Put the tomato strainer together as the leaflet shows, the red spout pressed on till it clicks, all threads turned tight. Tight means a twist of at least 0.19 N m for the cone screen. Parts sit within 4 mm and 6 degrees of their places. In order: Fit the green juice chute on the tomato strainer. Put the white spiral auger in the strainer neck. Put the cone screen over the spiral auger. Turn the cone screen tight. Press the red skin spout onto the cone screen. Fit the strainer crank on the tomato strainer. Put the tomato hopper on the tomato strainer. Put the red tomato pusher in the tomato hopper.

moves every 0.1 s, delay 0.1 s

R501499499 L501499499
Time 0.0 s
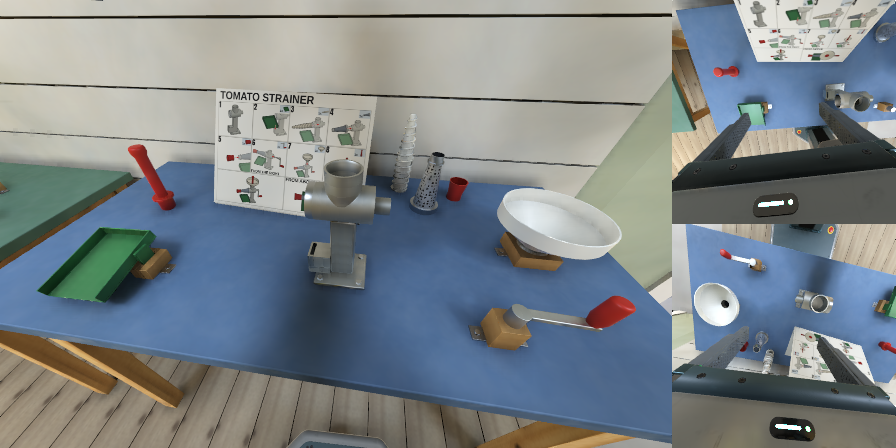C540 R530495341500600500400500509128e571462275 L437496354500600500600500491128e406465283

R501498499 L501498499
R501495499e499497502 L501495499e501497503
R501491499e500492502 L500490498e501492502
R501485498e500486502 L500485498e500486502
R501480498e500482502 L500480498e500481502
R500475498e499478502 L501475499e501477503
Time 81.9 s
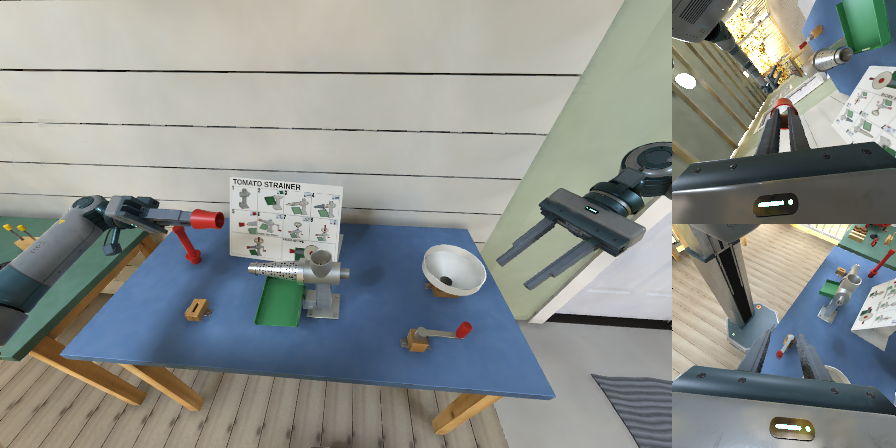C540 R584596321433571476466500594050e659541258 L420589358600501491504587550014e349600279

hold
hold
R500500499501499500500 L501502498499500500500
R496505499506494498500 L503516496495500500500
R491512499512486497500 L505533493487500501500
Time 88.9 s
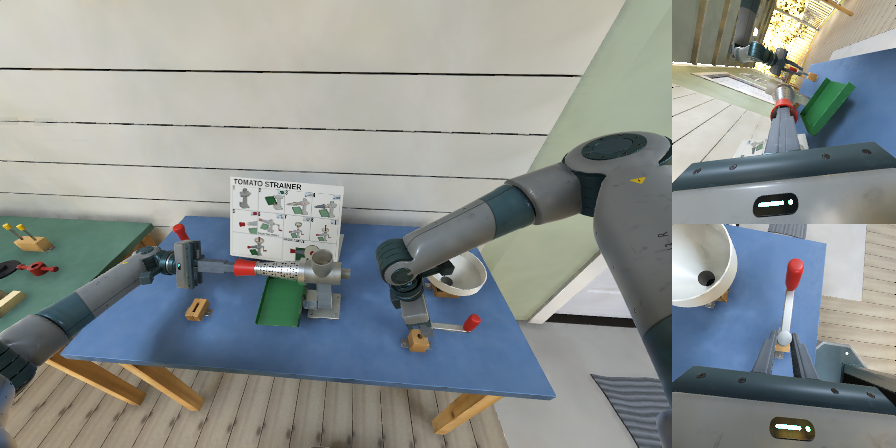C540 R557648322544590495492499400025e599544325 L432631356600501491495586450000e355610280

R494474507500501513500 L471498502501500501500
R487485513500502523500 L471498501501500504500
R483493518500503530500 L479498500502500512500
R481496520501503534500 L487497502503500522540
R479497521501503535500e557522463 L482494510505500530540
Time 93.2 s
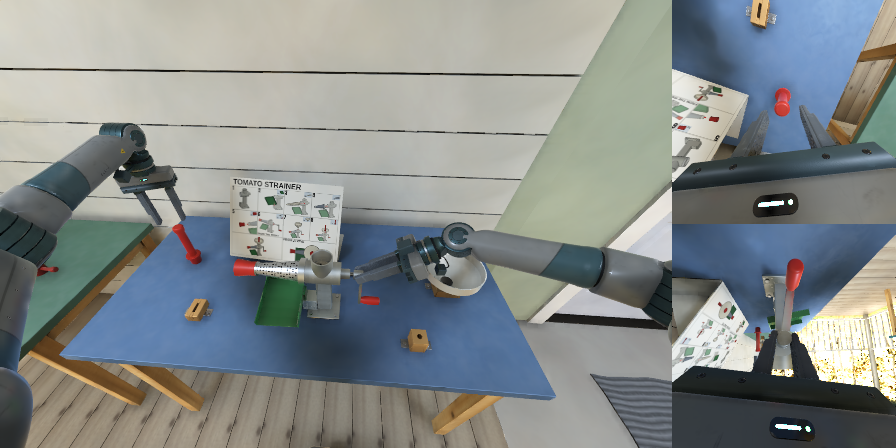C540 R511633350413550500490484402025e635580297 L365624399501600499405500469057e365568315

R497499500515500499500
R500499500518500498500
R500499500514500499500
R500498500508500500500
R500498500503500500500
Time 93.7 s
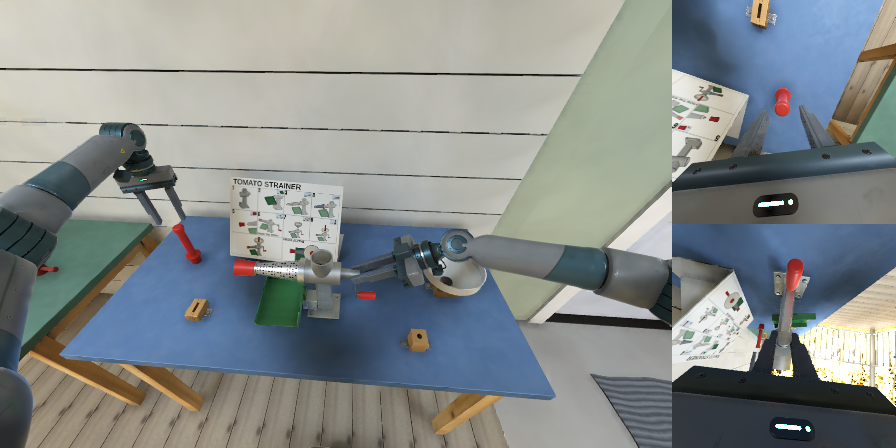C540 R510633350414550510490503400025e636579297 L365624399501600499405500469057e364568315

L501499499
hold
hold
R500499499500500500525
hold
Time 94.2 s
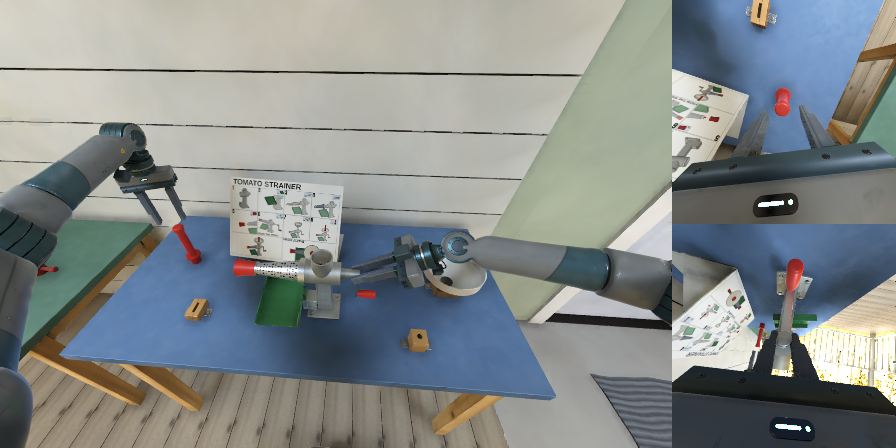C540 R510633350414550510491505401025e636579296 L365624399501600499405500469057e364568315

hold
hold
R508495498
R520488497e512495488
R531482496500501500500e518491481
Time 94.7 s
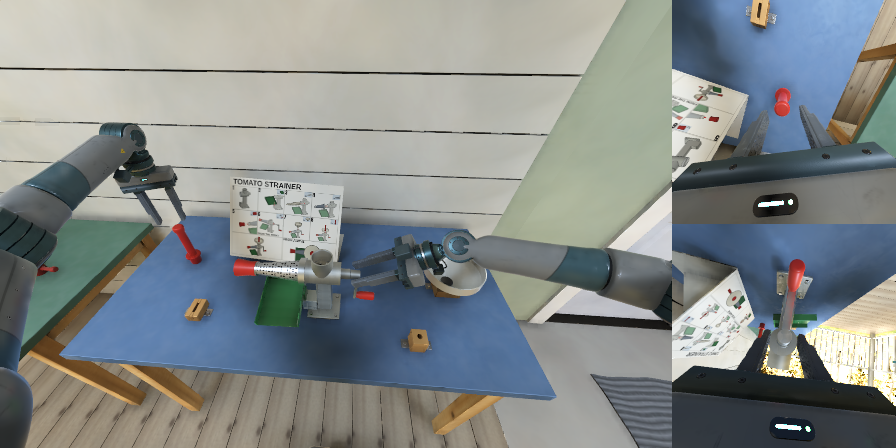C540 R511632350414550510491505401050e636578296 L365624399501600499405500469057e365568315

R538480495499501499500e522486477
R543486495496502493500
R550496497492504484500
R556505499488507475474
R561511501486510470500
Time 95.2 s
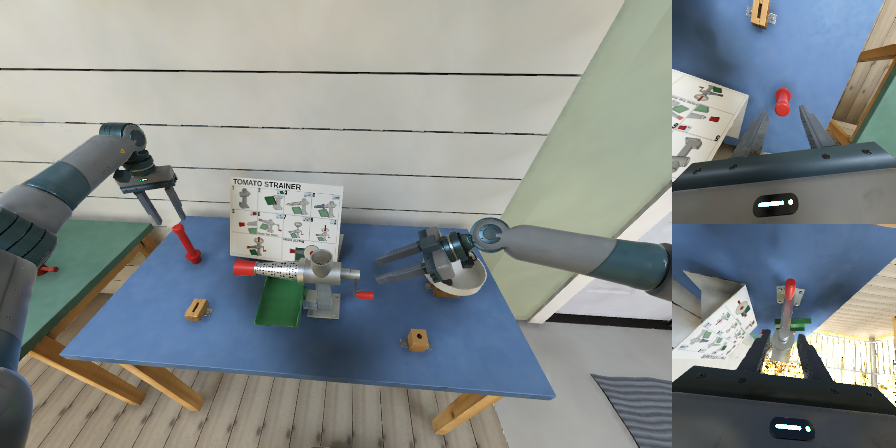C540 R528627349420559510488501401048e644570288 L365624399501600499405500469057e364568315

R563512501486512468500e497450506
R565512501486513467500e493453509
R566511501488513466500e489457512
R567511501489514466500e486462514
R566509501490515466500e484468516
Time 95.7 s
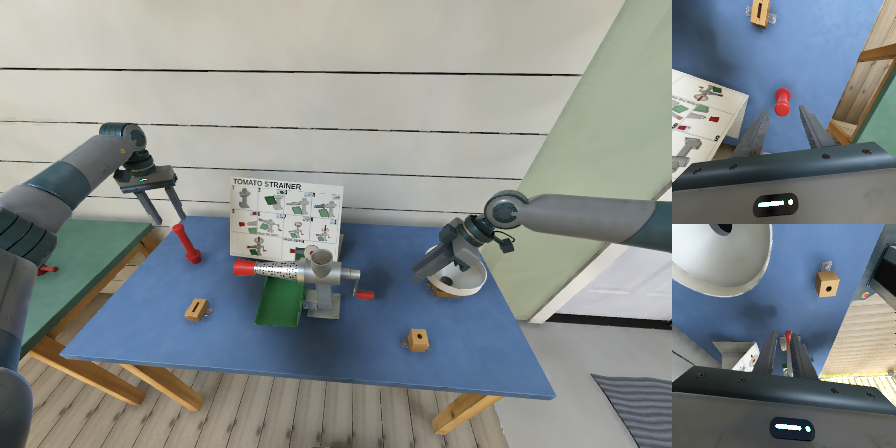C540 R554632349456589506469491405024e645551289 L365624399501600499405500469057e364568315

R564508501492515467500e482473518
R556506500494513470500e483479517
R544504500496510477500e484483515
R529502500498506484500e488491512
R516501500499503491500e492495508
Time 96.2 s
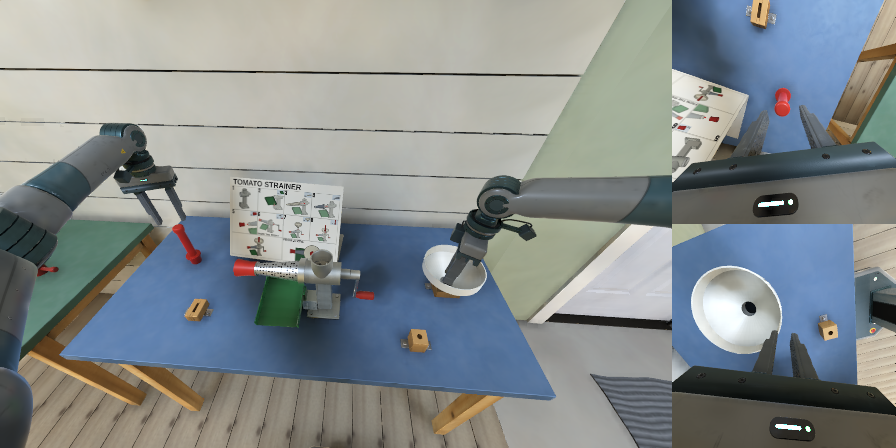C540 R577635350495600501450498414024e640540293 L365624399501600499405500469057e365568315

hold
hold
hold
hold
R500511499 L502511500
R499522499 L503523502501499501500
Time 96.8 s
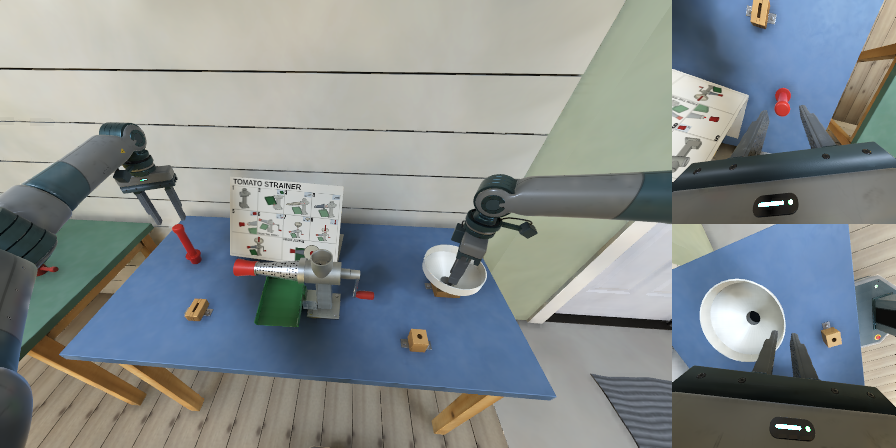C540 R579636350500600500448500414024e638538295 L365624399501600499405500469057e364568315

R499531499 L503534502
R499532499 L502535501
R500528499 L501531499
R500522498e494511508 L501524499
R501515498 L501517498
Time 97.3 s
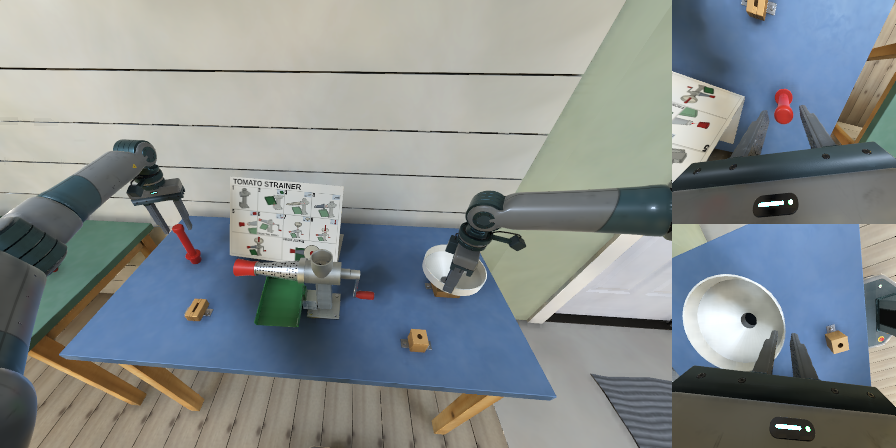C540 R579647350500600500448500414024e637545297 L366636400500600500405500468057e365573314

R500509499 L501510499
R501505499 L500505498
hold
hold
R500499499500500500476 L501499499500500500460
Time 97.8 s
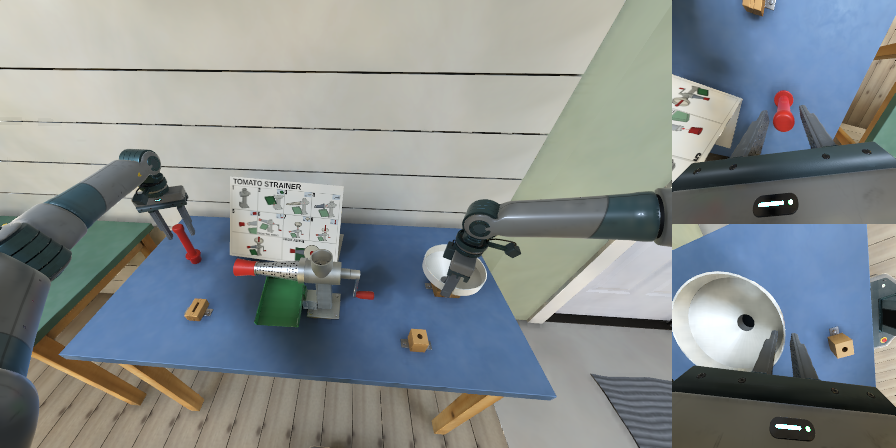C540 R579651350500600500448500414024e636546298 L366641400500600500405500468057e366576314

hold
R500499499
hold
hold
hold
